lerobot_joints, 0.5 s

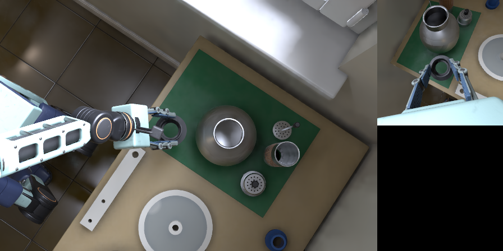R joints 11 18 56 133 104 -16 71, 404 308 120, 41 32 -85, 63 -78 1, 57. Torso joints 277. Base. Camera 485 252 1345, -4 7 -100, 82 57 1
{"j1.pos": 11.0, "j2.pos": 18.2, "j3.pos": 56.4, "j4.pos": 132.6, "j5.pos": 104.5, "j6.pos": -16.5, "j7.pos": 71.0, "grip.pos": 41, "t1.pos": 276.9, "forward.pos": 0.0, "left.pos": 0.0, "turn_left.pos": 0.0}

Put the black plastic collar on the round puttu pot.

{"j1.pos": 21.5, "j2.pos": 24.2, "j3.pos": 72.4, "j4.pos": 116.0, "j5.pos": 127.7, "j6.pos": -33.3, "j7.pos": 44.1, "grip.pos": 34, "t1.pos": 277.0, "forward.pos": 0.0, "left.pos": 0.0, "turn_left.pos": 0.0}
